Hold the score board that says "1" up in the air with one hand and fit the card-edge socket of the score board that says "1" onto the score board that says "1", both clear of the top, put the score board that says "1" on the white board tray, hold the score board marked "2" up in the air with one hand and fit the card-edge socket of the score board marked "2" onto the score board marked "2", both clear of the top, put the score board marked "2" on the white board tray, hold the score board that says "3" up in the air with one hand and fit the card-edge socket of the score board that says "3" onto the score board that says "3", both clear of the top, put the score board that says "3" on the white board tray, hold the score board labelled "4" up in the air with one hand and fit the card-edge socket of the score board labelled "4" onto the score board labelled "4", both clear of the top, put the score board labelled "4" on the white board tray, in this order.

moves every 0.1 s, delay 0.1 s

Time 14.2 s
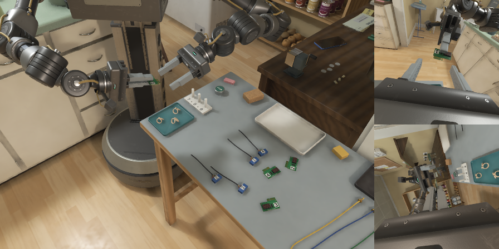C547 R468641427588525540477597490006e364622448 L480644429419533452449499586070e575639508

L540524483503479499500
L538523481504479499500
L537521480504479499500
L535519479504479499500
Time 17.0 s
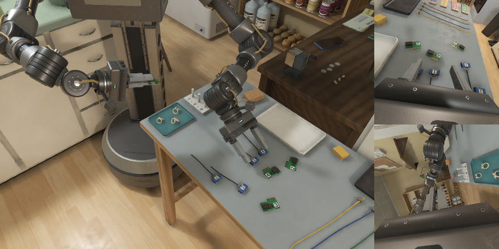C547 R468641427588525540477597490006e364622448 L548686389553556437424500436070e558653490

hold
L500502500500500500467
L500504500
L500506500
L500508499
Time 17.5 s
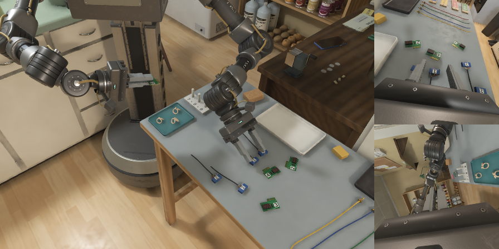C547 R468641427588525540477597490006e364622448 L548687389553557437423500436045e558653490

L500510499
L499511500
L499510501
L500508501
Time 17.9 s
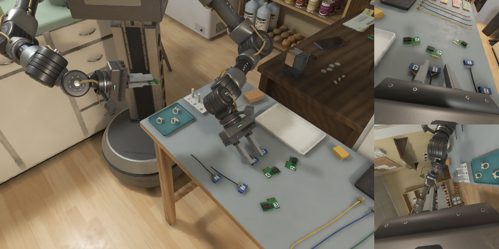C547 R468641427588525540477597490006e364622448 L548691389553557437423500436037e557653489

L500505500e495506501
L499503500e495506501
Le497503501
L501499500500499500500
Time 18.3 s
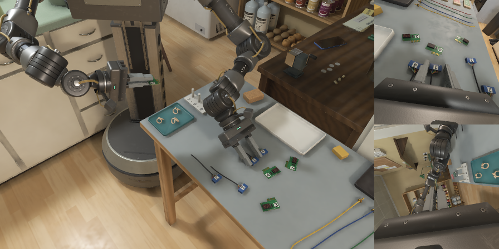C547 R468641427588525540477597490006e364622448 L548693389553557437423500436037e556655490

hold
L500500500
hold
L500500500500500500463
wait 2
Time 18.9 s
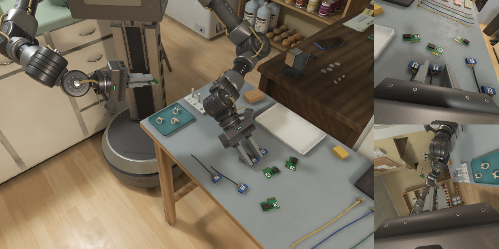C547 R468641427588525540477597490006e364622448 L548693389554557437424500435037e556655490

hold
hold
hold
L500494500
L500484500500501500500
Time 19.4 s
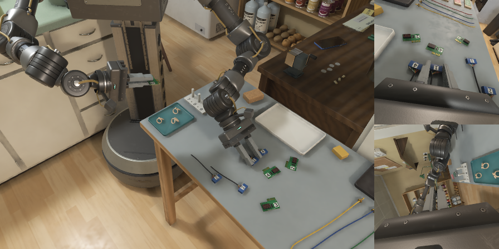C547 R468641427588525540477597490006e364622448 L548693389553557437424500435029e556655490

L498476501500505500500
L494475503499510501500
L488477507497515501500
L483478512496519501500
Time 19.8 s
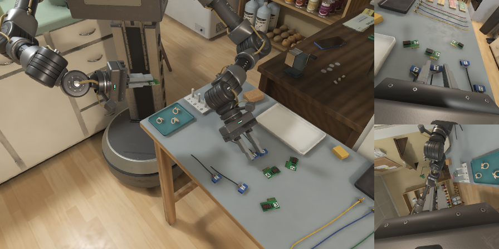C547 R468641427588525540477597490006e364622448 L547684389547557433418499442030e557658496

L478480516496521500500
L477483519496521500500
L475485520496521501500
L474486521497520501500e509498525
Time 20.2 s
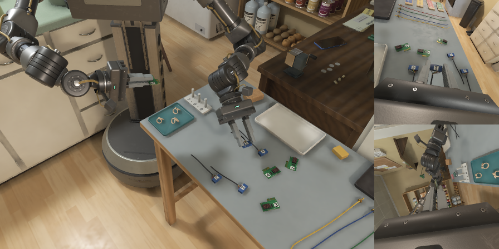C547 R468641427588525540477597490006e364622448 L539677395529553420407497464030e556663508

L473487521497520501500e516489520
L473488520497521501500e521482519
L472488520497521501500
L472487520497521501500
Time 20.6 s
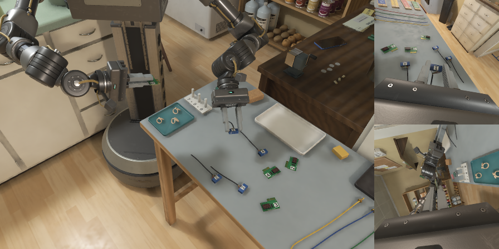C547 R468641427588525540477597490006e364622448 L529672403505549413400495492029e561660517

L471486521497522501500
L472485520497522501500
L472485520497521501500
L471484519497521501500
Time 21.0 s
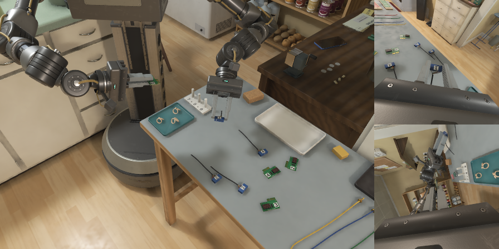C547 R468641427588525540477597490006e364622448 L518667412479546414402494521029e569651523

L471483519497521501500
L471483518497521501500
L471482517496521501500
L471482517496521501500
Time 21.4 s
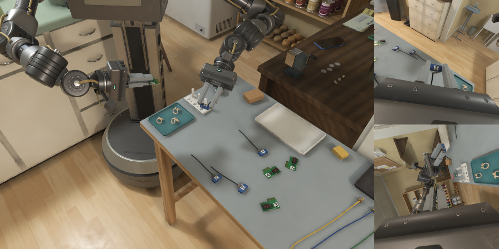C547 R468641427588525540477597490006e364622448 L507660420454542422413495548029e574643525

L471481516497521501500
L471481515497521501500
L470481513497521501500
L469481511496521501500
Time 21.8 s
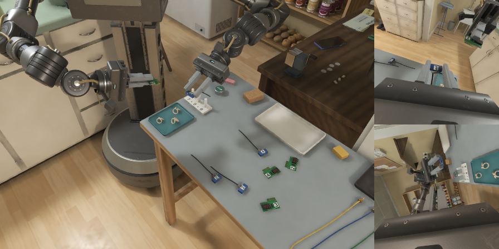C547 R468641427588525540477597490006e364622448 L495653426433538436430497571029e577637521

L471482508497520501500
L474485504497518501500
L479489500498513501500
L482493497499509501500
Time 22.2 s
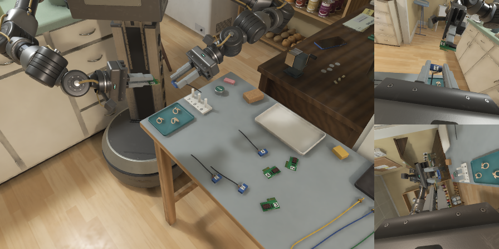C547 R468641427588525540477597490006e364622448 L484646430418535455452500588029e578634510

L488496496499505500500
L494498498
hold
hold
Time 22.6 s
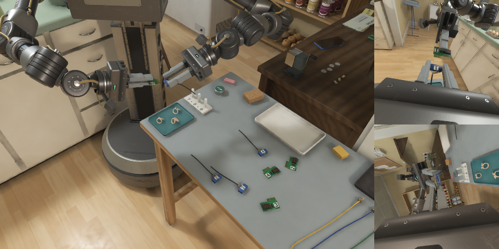C547 R468641427588525540477597490006e364622448 L478644429414534462459501591029e575636504

hold
hold
hold
L499499500e492514499
Le484527497
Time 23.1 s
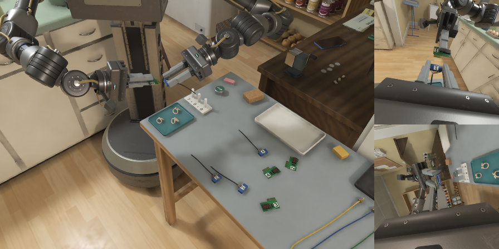C547 R468641427588525540477597490006e364622448 L478644429414534461459501591029e575636504

Le478535496
Le477533494
Le475531492
Le479524492
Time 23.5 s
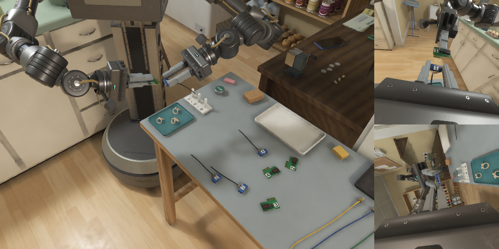C547 R468641427588525540477597490006e364622448 L478644429414534461459501591029e568648503

hold
hold
hold
L497498499501499498500
